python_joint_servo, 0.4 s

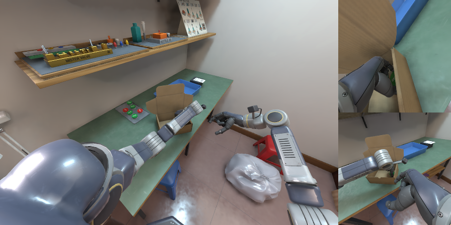R joints 9 59 -37 60 79 -77 4, 566 54 190, -45 55 -70, 78 63 0, 41, tips 15 8 124, 15 85 126, 7 43 75, -10 40 66, -21 39 60. L joints 9 55 -33 45 -10 -87 71, 661 278 27, -6 4 -100, -51 -86 0, 26, tips 15 -18 124, 15 -73 125, 7 -45 63, -10 -43 56, -22 -42 51. Torso joints 556. Base. Head 31 40. Camera 107 44 627, 65 40 -65, 52 -85 0
right.servo_j([0.162, 1.033, -0.639, 1.044, 1.382, -1.347, 0.067])
right.gripper.move(0.041)
right.move_thumb(0.015, 0.008, 0.124)
right.move_index(0.015, 0.085, 0.126)
right.move_middle(0.007, 0.043, 0.075)
right.move_ring(-0.010, 0.040, 0.066)
right.move_little(-0.021, 0.039, 0.060)
left.servo_j([0.160, 0.963, -0.572, 0.791, -0.174, -1.514, 1.243])
left.gripper.move(0.026)
left.move_thumb(0.015, -0.018, 0.124)
left.move_index(0.015, -0.073, 0.125)
left.move_middle(0.007, -0.045, 0.063)
left.move_ring(-0.010, -0.043, 0.056)
left.move_little(-0.022, -0.042, 0.051)
torso.move(0.556)
base.move(0.000, 0.000, 0.000)
head.move(0.548, 0.706)

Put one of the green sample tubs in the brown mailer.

right.move_middle(0.007, 0.043, 0.074)
left.servo_j([0.161, 0.961, -0.572, 0.793, -0.174, -1.514, 1.243])
left.gripper.move(0.033)
left.move_thumb(0.015, -0.013, 0.124)
left.move_index(0.015, -0.079, 0.125)
left.move_little(-0.021, -0.041, 0.051)
